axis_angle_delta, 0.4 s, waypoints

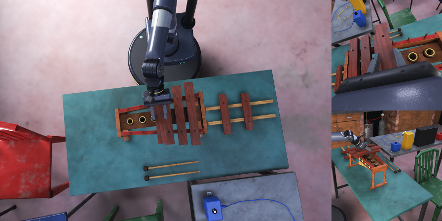R 524 -86 273, 76 0 -65, 0 -100 0, 39. Base. Camera 614 -73 1306, -11 2 -99, 12 99 0

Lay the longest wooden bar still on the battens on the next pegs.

position: 0.0 -2.5 -1.4; rotation: -0.84 0.05 -0.54 0.3; gripper: 0.1
